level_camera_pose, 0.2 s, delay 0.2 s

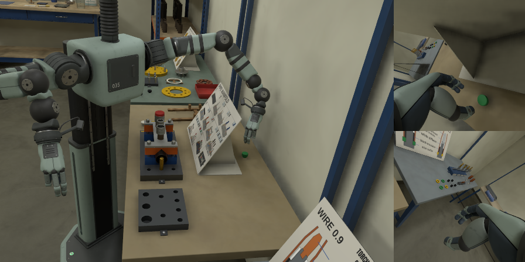R -312 558 703, 0 100 0, 40 0 -92, 40, tips 13 13 105, 20 66 106, 6 65 105, -9 34 55. L 293 705 1316, 4 100 8, 37 -9 93, 41, tips 12 -13 104, 20 -66 105, 5 -66 105, -8 -34 56. Base. Camera 808, 4 46 89, 100 -8 0
R422639426500600500540500408040t500500500i500500500m500500500r500500500 L573676579504600508537491593041t500500500i500500500m500500500r500500500 B500500500

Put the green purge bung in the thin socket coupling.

Rr500500499 L573687579504600508537491593040
